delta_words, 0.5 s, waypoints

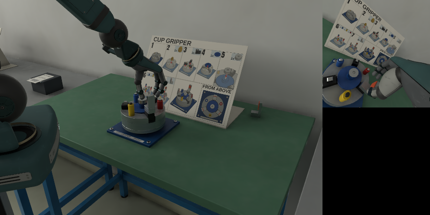R -48 347 823, -3 100 3, 85 1 52, 35, tips 15 22 124, 24 72 125, 6 72 125. Base. Camera 505, -1 43 90, 100 3 0

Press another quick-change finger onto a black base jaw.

R right 104 up 15 near 9 tipaway 12 cw 22 tipleft 1 close 15t500512498i499492499m500492499 B500500500
